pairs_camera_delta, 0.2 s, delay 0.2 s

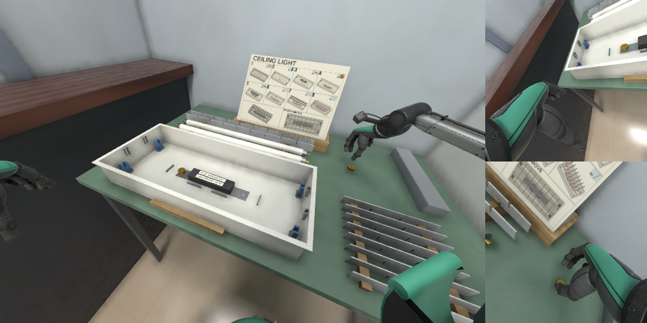R 417 -34 620, -6 77 63, 16 -62 77, 38, tips 14 20 124, 24 73 126, 6 73 125, -10 40 66, -21 39 60. L -409 87 313, -6 76 65, 32 63 -70, 96, tips 15 12 123, 21 -106 124, 4 -106 125, -13 -107 122, -28 -104 102. Base. Head -19 31. Camera 435, 6 -76 -65

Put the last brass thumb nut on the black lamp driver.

R: position x=+27 y=+27 z=+15 rotation rx=+1.4 ry=-2.1 rz=-1.9 thumb thumb_x=+0 thumb_y=+0 thumb_z=+0 index index_x=+0 index_y=+0 index_z=+0 middle middle_x=+0 middle_y=+0 middle_z=+0 ring ring_x=+0 ring_y=+0 ring_z=+0 little little_x=+0 little_y=+0 little_z=+0 | L: position x=+0 y=+0 z=+0 | base forward=+0 left=+0 turn_left=+0.0
